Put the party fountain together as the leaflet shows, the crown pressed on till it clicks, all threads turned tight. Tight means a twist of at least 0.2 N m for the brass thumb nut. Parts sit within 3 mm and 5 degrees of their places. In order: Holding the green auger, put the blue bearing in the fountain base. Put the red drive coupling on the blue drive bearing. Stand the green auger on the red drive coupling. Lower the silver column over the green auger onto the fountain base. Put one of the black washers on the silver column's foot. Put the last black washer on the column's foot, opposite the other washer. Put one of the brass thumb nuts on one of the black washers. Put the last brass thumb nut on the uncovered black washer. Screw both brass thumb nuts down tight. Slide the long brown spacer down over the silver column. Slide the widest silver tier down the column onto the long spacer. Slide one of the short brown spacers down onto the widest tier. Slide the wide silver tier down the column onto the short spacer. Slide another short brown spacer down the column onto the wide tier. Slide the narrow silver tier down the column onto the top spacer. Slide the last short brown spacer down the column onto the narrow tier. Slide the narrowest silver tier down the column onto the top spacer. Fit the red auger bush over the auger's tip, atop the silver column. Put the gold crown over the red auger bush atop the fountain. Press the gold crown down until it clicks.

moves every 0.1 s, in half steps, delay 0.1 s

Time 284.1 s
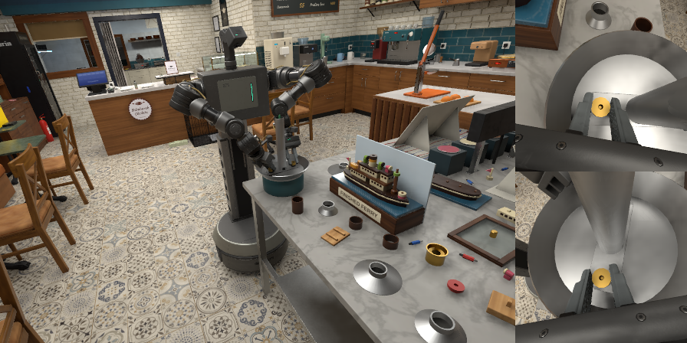C527 R502642539545579541567500426025e420552528 L528642547513579440402500479024e564547582

R503500496502594500500 L496502502502552502500
R501500496502594500500e463516497 L496502502500552502500e603534584
R501500496502590498500 L498502502500556502500
R500500496502584500500 L498502502502560502500
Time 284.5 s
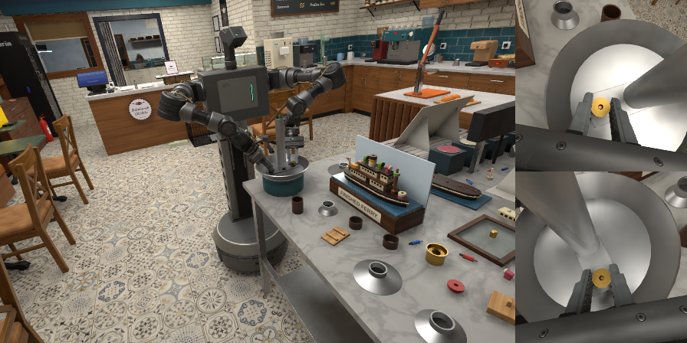C527 R503643537561579504508500400025e406557526 L528642547491579439401501515024e586553597

R500500498502576500500 L498502502502566502500
R500500498502570500500e567488508 L499502504500572502500
R498500498502562500500 L499502504500580500500
R498502500500558500500 L499502504500590500500e510494515
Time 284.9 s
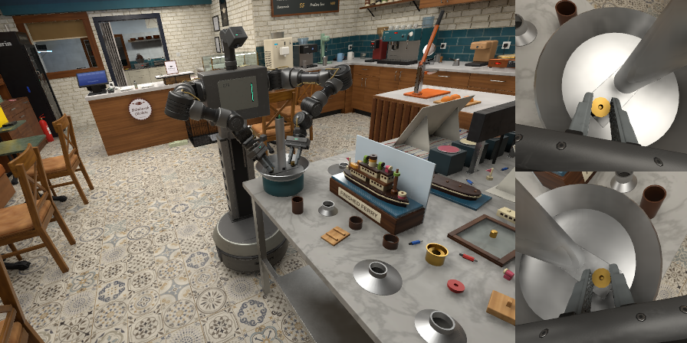C527 R503642536555579474457500410025e414557527 L527642547464579450419500558024e599558610

R498502500500556500500 L499502506500596500500
R498502500500556500500 L501502506500598500500e471474461
R498502500500556500500 L501502506500598500500
R496500500500554500500 L503500506500592500500
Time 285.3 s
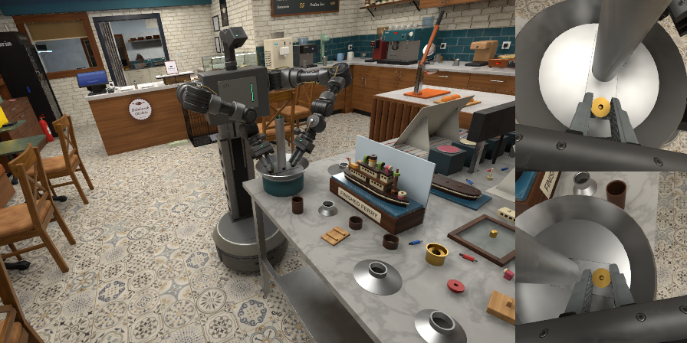C527 R502642536541579454426500433024e432554532 L526642549441579483473500596024e598555609

R496500500500550500500e591482547 L502500504500578500500e438488435
R498500500500540500510e574474545 L504500501500558498510
R498500502500522500508 L504500500500530498509
R500500502500504500500 L502500498500504500500
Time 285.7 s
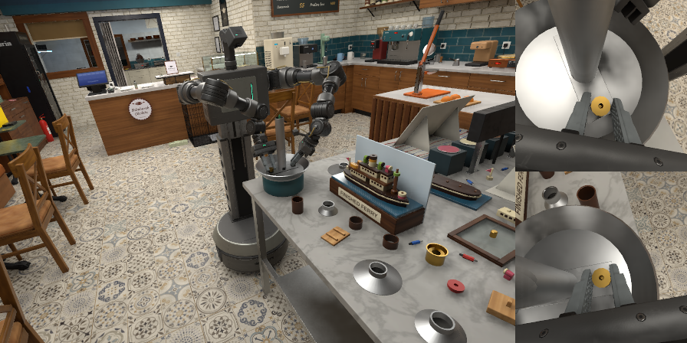C527 R502642536525579444409500460025e449550540 L526642549440579513522500597034e586552596

R500500500500476500500 L500502498500464500500
R502500502500452500500 L498500496500430500500
R500500504500442500500e405500451 L500500496500410500500
R500498504500444500500 L501498496500404500500
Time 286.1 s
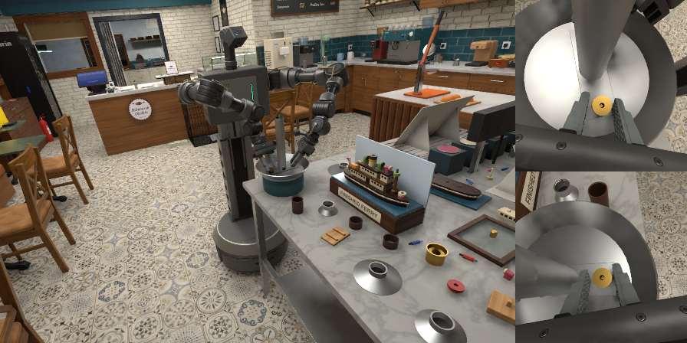C527 R502643536536579450419500442032e444550537 L526643549439579495492500600033e591554601

R500498502500444500500 L501498496500402500500
R502500502500444500500 L501500494500402500500
R502500504500442498500 L503500494500404500500
R502498504502440498500 L505498493498412498500e487504479
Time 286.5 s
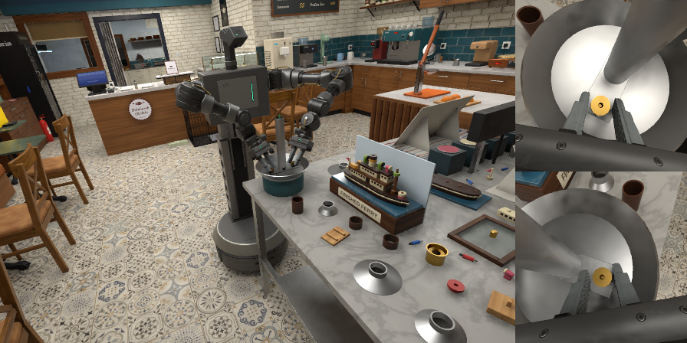C527 R503643536551579467446499416032e425552530 L526643548455579458431499572033e601561613

R500498504502434498500e422510486 L506500497498420498500
R500498504502426498500 L504500498500430498500
R500498504500418498500 L504500498500438500500
R500500504500412500500 L504500498500442500500
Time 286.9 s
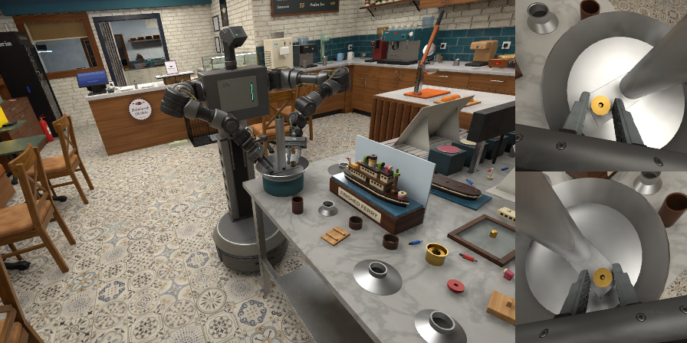C527 R503643537561579495491500400032e410554527 L527642548484579441404500526033e596560607

R500498504500408500500 L506500497500446498500e407458415
R499498506500404500500 L506500497500448498500
R495500507502406500500 L506500497500448498500
R495498507502412500500 L506498497500448498500
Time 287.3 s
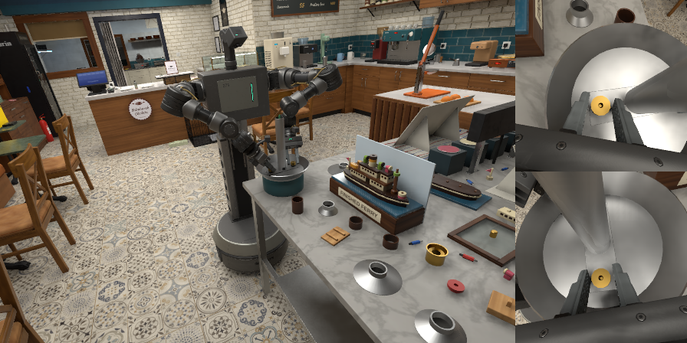C527 R503643538552579532553500415032e412553527 L528643547506579439401499489033e580554591

R497498506502428500500 L506498499500454498500e384460442
R499498504500444500500 L506498499500464498500e402458460
R499498504500468500500 L504498500502480498500
L502498500502492498500
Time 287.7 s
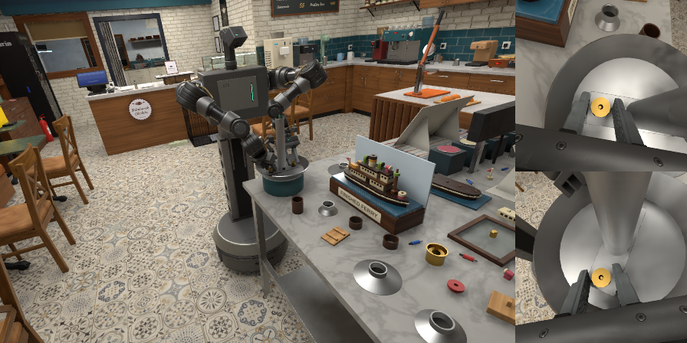C527 R502642539531579553586500449032e427551530 L529643547523579443407499462033e558546580

hold
hold
L500500500
R500500502500500500481 L500500500500500500481
R500502502 L500502502
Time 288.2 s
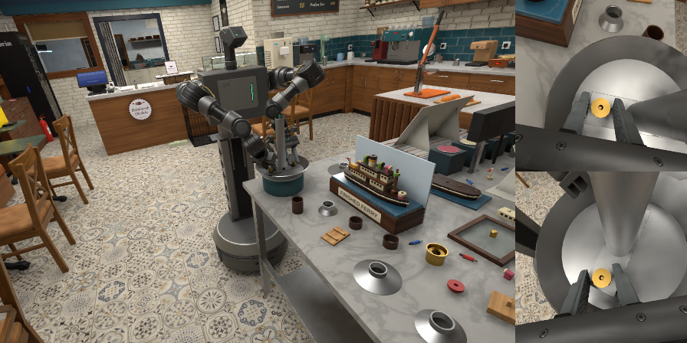C527 R502642539530579553587500450032e429551531 L529642547524579444408500461033e556545579

R502502500500520500500 L498502500500512500500
R502502500500552500500 L498502500502532500500
R504502498500580500500 L496504500502548502500
R504502498500590500500 L496504502500552502500
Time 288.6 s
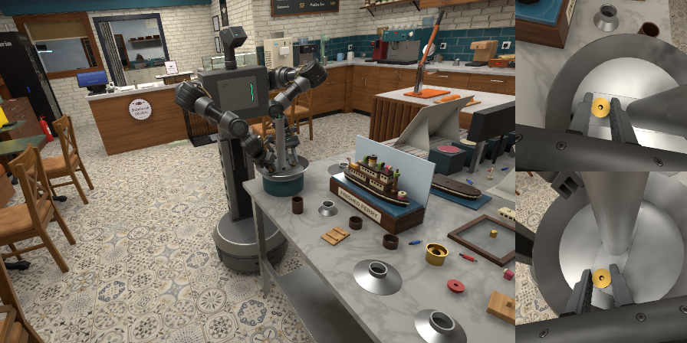C527 R502642539539579548578500437025e423552529 L528642547519579442405500470024e561546581

R503502496500594500500 L496504502500552502500e618532576
R501502496502594500500 L496504502502552502500
R501502496502592500500 L496504502502554502500
R500502496502588500500 L497504504502556502500
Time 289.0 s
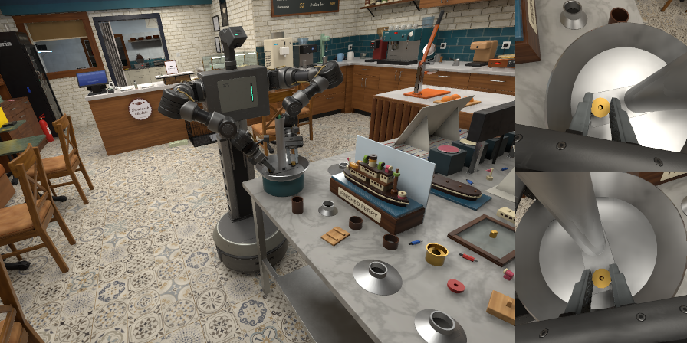C527 R503642538559579514524499403025e407556526 L528642547497579439400501505024e584552595

R500502496502580500500 L499504504500562502500
R498502498502574500500 L499504504500570502500
R498502498502566500500 L499504504500578502500e536506548
R498502500502560500500 L499504506502586500500
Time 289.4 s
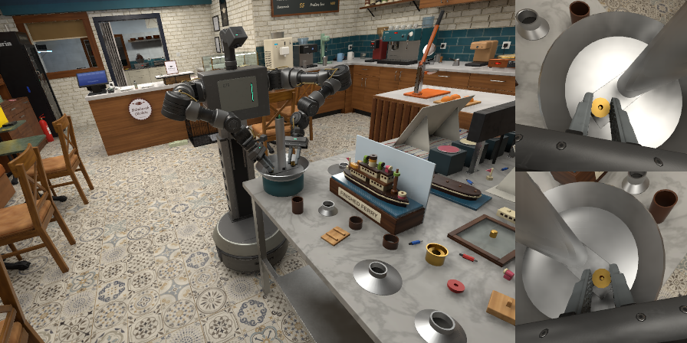C527 R503642537558579480467500406025e412557527 L527642547471579445412500547024e598558609

R498502500502556500500 L499504506502592500500
R498502500500554500500 L501504506502596500500
R496502500500554500500 L501502506500596500500
R496502500500556502500e602486544 L503502506500596498500
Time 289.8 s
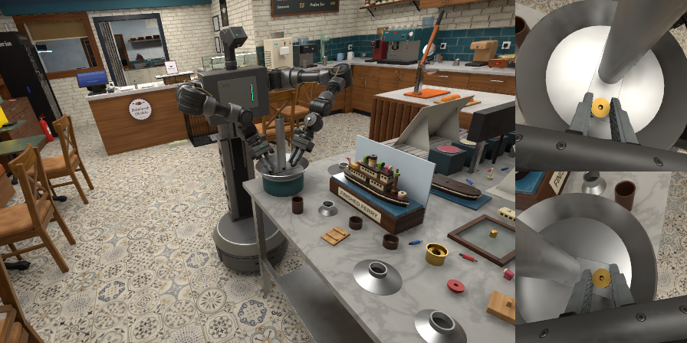C527 R502642536545579458432500427025e429554531 L526642548444579474457500590024e599556610

R496502500500552502500e599482548 L505502505500586498500e433480428
R496502502500544500500e585476548 L504502503500568498500
R496502502500530500510 L504502501500544498510
R498502502500516502508e531488520 L504502500500520498509
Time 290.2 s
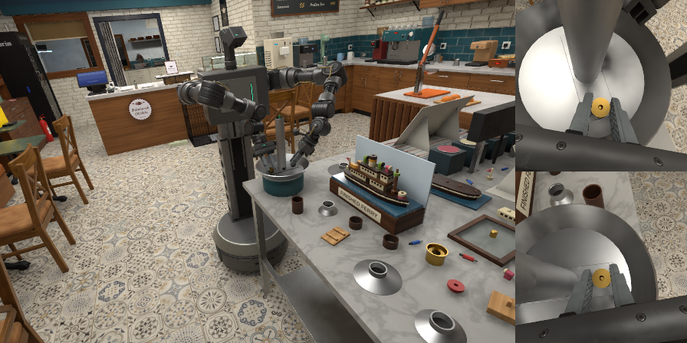C527 R502642535528579445411501454025e448551539 L526642550439578510515500599024e587552597

R500502504500490502500 L504502498500484498500
R502500504500464500500 L501502496500444498500
R500500502500446500500 L501500496500418498500
R500500502500442500500 L499498494500406500500
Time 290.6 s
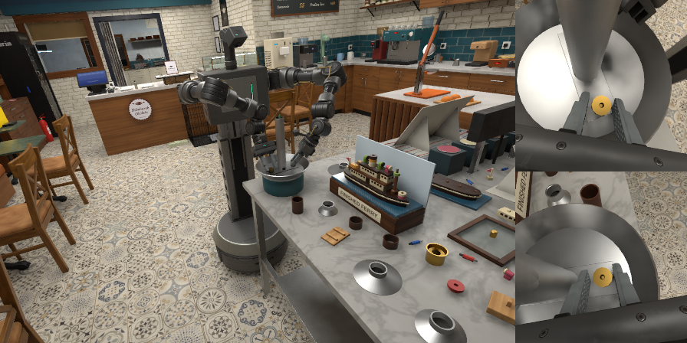C527 R502643536530579447413500451033e447549539 L526643549439579505507500600033e589553599

R500500502500444500500e396510457 L499498494500402500500
R502498502502444500500 L501500494498400500500
R502498502502444500500 L503500496498402500500
R502498502500442498500e410514477 L506500497500408500500e495510495
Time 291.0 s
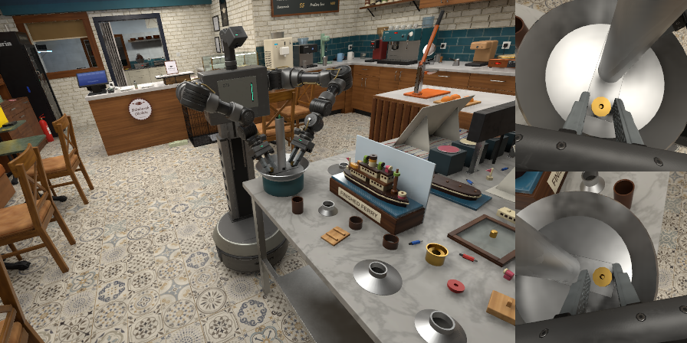C527 R502643536548579462438499421033e428551530 L526642548450579466444500583033e601560613

R502498504500436498500 L505500495500416500500
R500498504502430498500 L503500494498426498500
R500500504502424498500 L503502496500434498500
R500500504500416498500 L504500498500440498500e430470420
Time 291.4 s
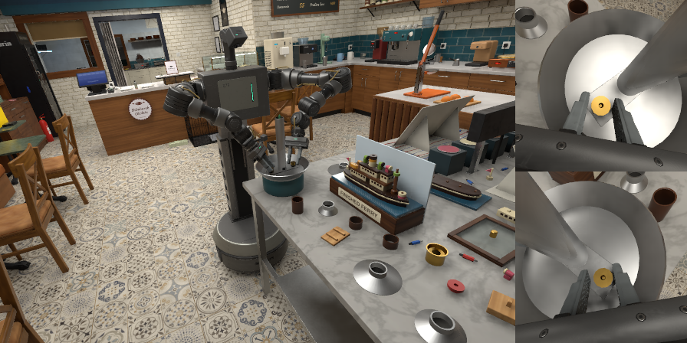C527 R503643537559579486477500403033e412554527 L527643548477579443407500537033e598561608

R499500504500410500500 L506500497500444500500
R499498504500404500500e531482504 L506498499500446500500
R499498506500404500500 L506500499500448498500
R497500506500406500500e576494513 L506500499500448498500e375460419
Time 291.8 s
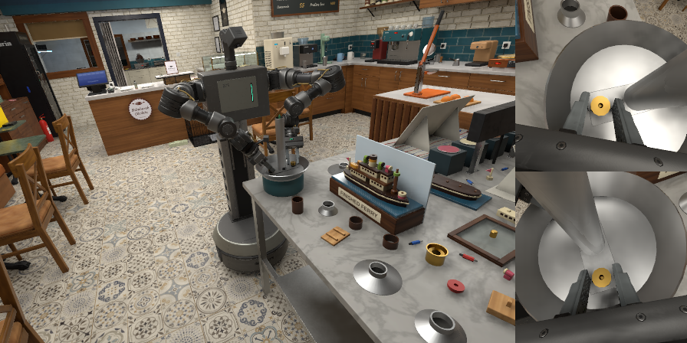C527 R503643538557579523538500407033e410553527 L528643548500579439400499498033e583555593

R495500507502418500500 L506498497500452498500e379460434
R497498504502436500500 L506496497502460498500e393458453
R499498504500458500481e554500515 L504498500502472498481
hold
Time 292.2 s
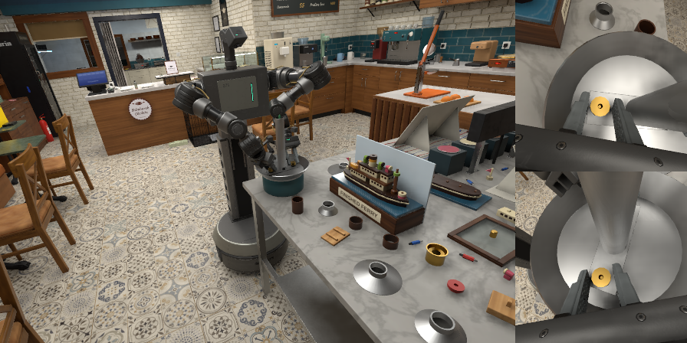C527 R502643539535579551582500443033e425552530 L528643547520579442406499467033e561547580

R500500504500514502500 L502502502500508498500e506496503
R502500498500552502500 L500500498500530500500
R504500498500578500500 L498502498502546500500
R503500496500590500500 L498502500502552500500
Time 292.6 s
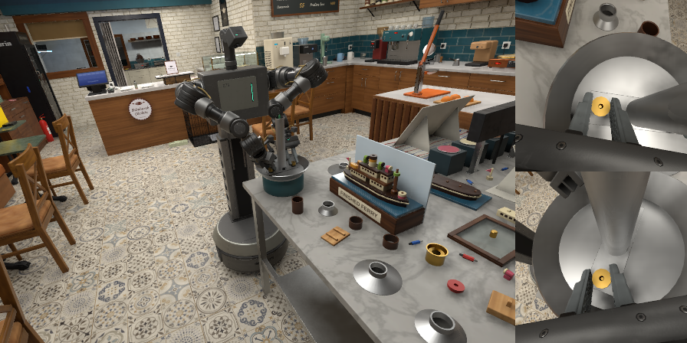C527 R502643539538579548578500438024e423553529 L528643547518579441405500470025e561546581

R501500496502594500500 L498502500500552500500
R501500496502596500500 L498502500500552502500
R500500496502594500500 L498502500500554502500
R500500496502588500500e508506499 L498502500500556502500
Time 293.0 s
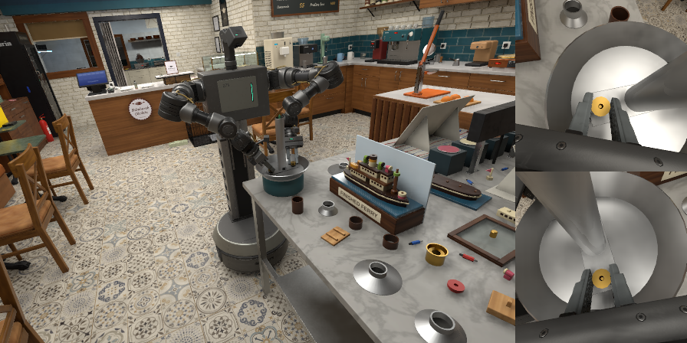C527 R503643538559579515524500403024e406558526 L528642547497579439400500505025e584552595

R498500496502580500500 L498502502500562500500
R498500498502574500500 L498502502500568500500
R498500498502568500500 L496502502500576500500e531504542
R498500498500564500500 L496502502500586500500
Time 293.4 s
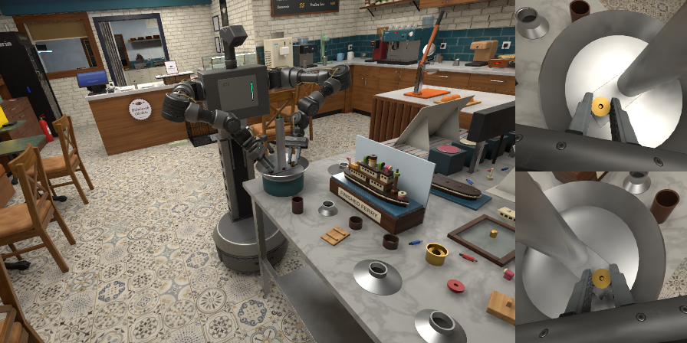C527 R503643537558579481469500405025e411559526 L527642547472579446411500546025e598558609

R498500500502558500500e595478520 L497502504500594500500
R498500500502556500500 L499502504500598500500
R498500498502556500500 L499500506500600500500
R498500498500560500500e611480547 L501500506500598500500
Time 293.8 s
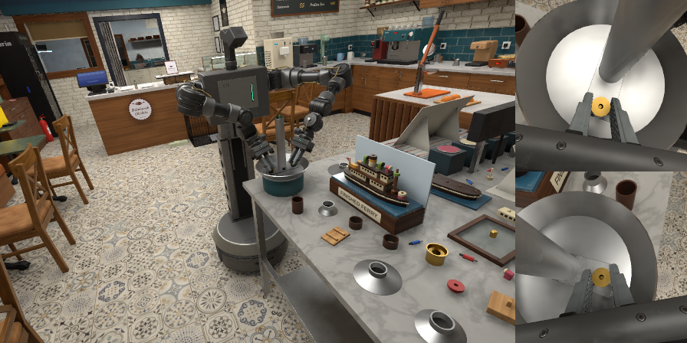C527 R502643536545579459433500425024e428555530 L526642548445579474457500590025e599556610

R498500498500556500500e609472553 L500500504500588500500
R498500498498548498500e593468553 L500500502498570500500e434484436
R498498500500534498500 L500500502498548500500
R500498500500520500500e535488524 L500500500500526500500
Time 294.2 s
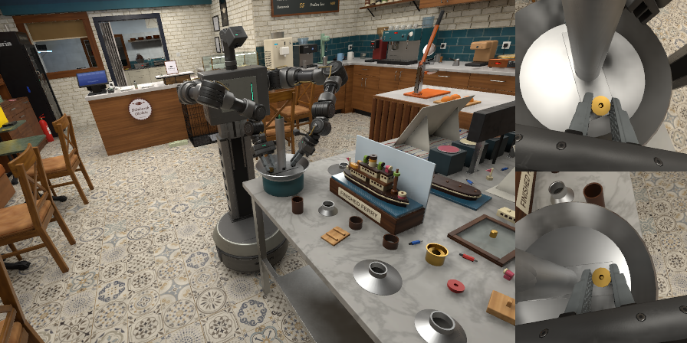C527 R502643536528579446412500453025e448550539 L526642549439579509513500599025e587552597

R500498500500508500500
hold
hold
R500498502500500500510 L500500500500500500510
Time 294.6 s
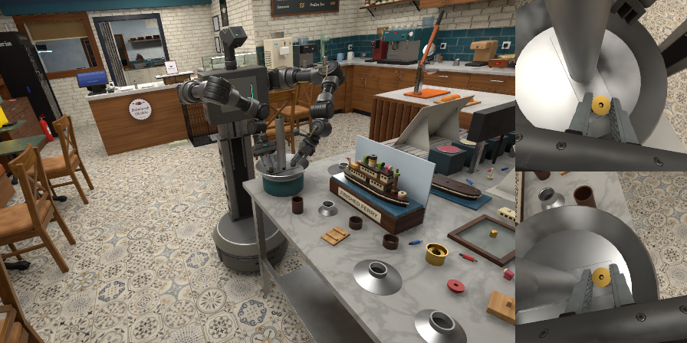C527 R502643536524579444408500461025e452549542 L526642550440579515524500597025e584551595

R502500502500494500508 L500500500500496500508
R502500502500472500500 L498500498500476500500
R502500502500446500500 L498500496500452500500
R500500502500434500500e386500444 L500502498500438500500
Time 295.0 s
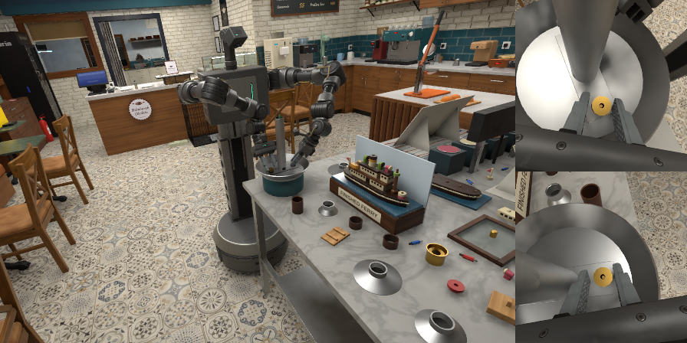C527 R502643536530579447414499450033e449549540 L526643549439579509514500599033e586552596

R500500504502432498500 L500500496500434500500
R502500504502432498500 L500500496500432500500
R500498504500434498500 L501498496498432500500
R500498502500442498500 L502500498500440500500
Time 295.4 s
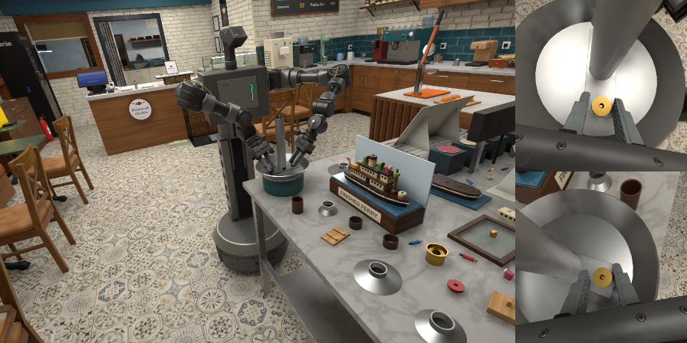C527 R503643536551579466445500416033e427551530 L526643548442579480468500595033e597557608

R500498504500454500500 L502500498500454500500
R502500502502474500500 L502500498500474500500
hold
hold
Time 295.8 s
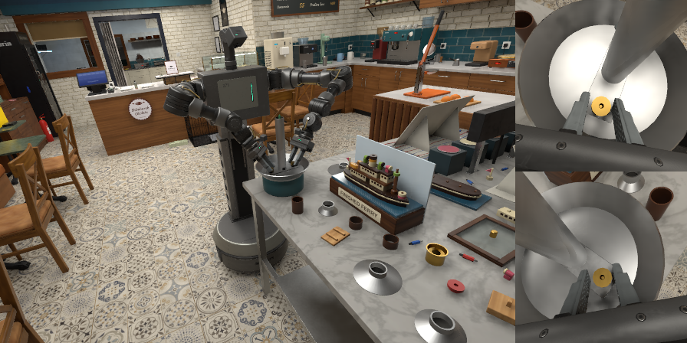C527 R503642537558579481469500405033e414553527 L527643548449579465443500582033e601560613

hold
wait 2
R498500500500500500481 L498498500500500500481
hold
L500500500
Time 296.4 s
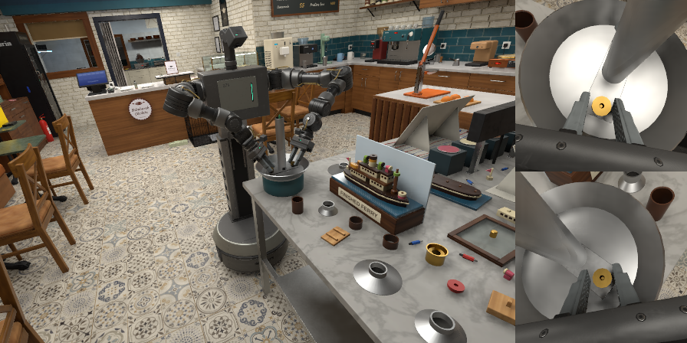C527 R503643537558579481469500405032e413554527 L527643548449579465443500582032e601560613

R500500502
hold
L500500500
R498500500500506500500 L500500500500506500500
R498500498500528500500e531490506 L498500502500530500500
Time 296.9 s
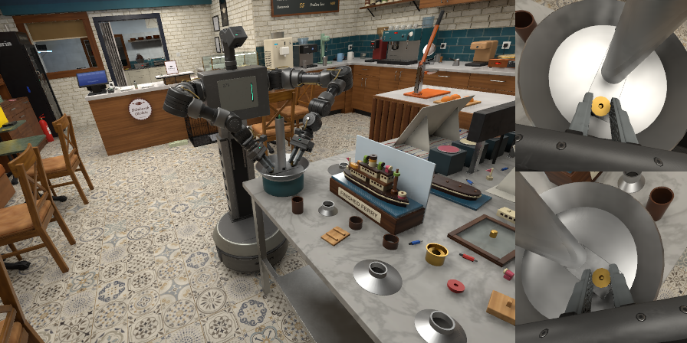C527 R503643537558579481469500405024e413554527 L526642548449579465443500582024e601560613

R498500496500552500500 L498500502500556500500
R498502496500568500500 L499500504500570500500
R498502496500572500500 L501500506500574500500
R498500496500570500500e623480547 L500500504498570500500
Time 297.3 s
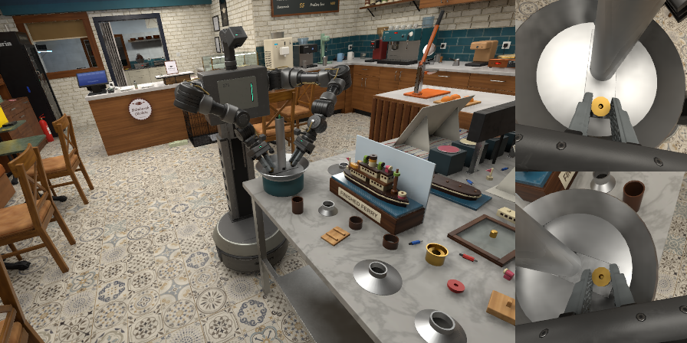C527 R502643536548579462438500421025e424551529 L526642549440579486476499597025e598558609

R498500496500566500500 L499500504500566500500
R498500496500558500500 L498500502500554498500
R498498496500548498500 L498500502498542498500
R498498498500530498500 L498500500500524500500
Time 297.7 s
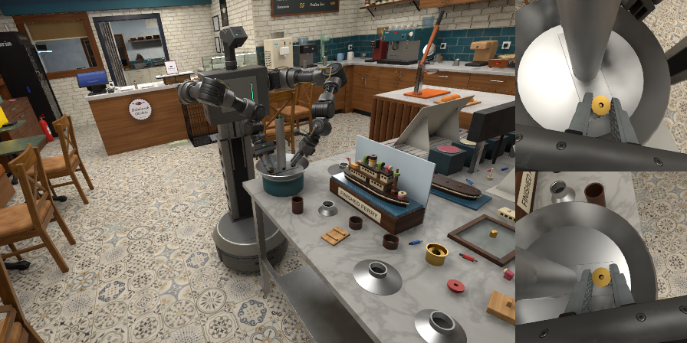C527 R502643536529579446412500453025e446549539 L526642549439579511517500598025e588554598

L498500500500510500500
hold
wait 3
R498498498
hold
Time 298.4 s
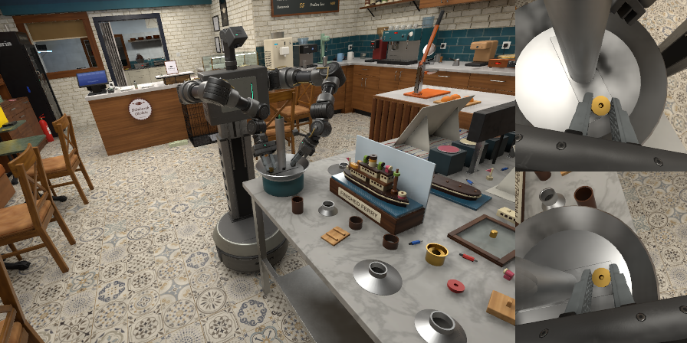C527 R502643536524579443408500460025e451550542 L526642550440579515524500597025e584553595

hold
R498498498500500500510 L498500500500500500510
R498498498500500500508 L498500500500500500508
hold
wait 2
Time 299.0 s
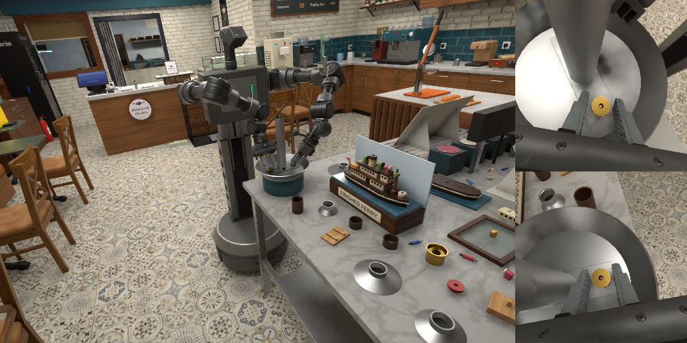C527 R501642535524579443408500461035e451549542 L526642550440579515524500597034e584553595

hold
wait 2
R498492502 L502492500
R497476506e505466509 L506478499
R495458505500498500500e504438516 L512460499
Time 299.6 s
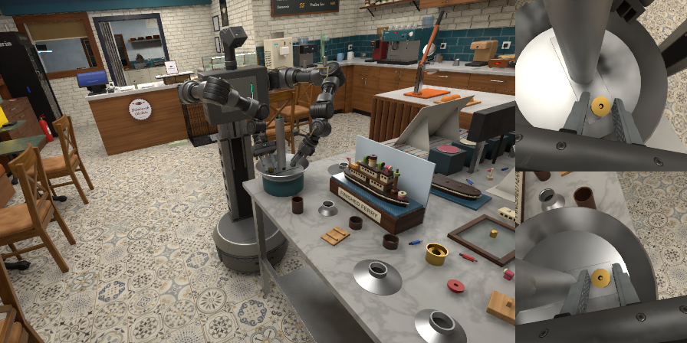C527 R501642535524579444408500461033e451549542 L526642550440579515524500597033e584552595

R494446497498494500500e489430509 L518446502
R498450470496480497500e447458478 L539448509500494504500
R503466427491464495500e388498439 L565462522501486508500
R509484394489454493500e349528424 L587484532503480510500
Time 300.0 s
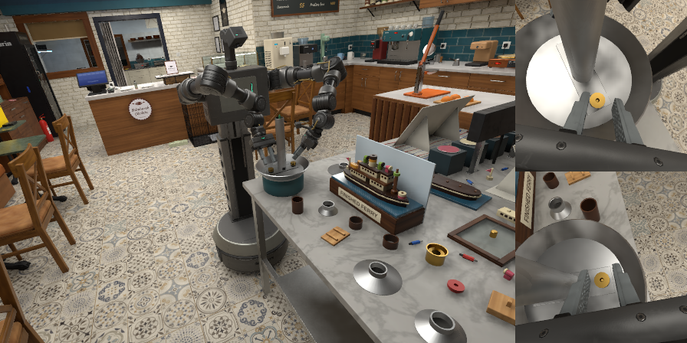C527 R501632534529578444411500455033e448538542 L531633550439578514523500597033e587546599

R519490381489450489500e342542433 L599498536503476512500
R530492383488448487533e361544453 L601508538501476512500
R540494386488446485500e393550469 L604520541500476512500
R545506392488442485500e427556481 L604528543500476512535
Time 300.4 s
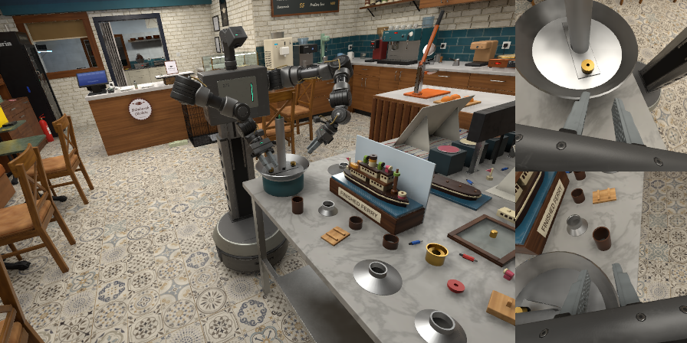C527 R504630512550572452430501428033e420544529 L550631557432573505507500600033e601548614

R546526404490440483500e464568488 L604536541501476512500
R543546426492440483500 L603540537500476512500
R537564455494442485500 L601544536500478512500
R528568480496450486500e519604506 L599544538500478512500
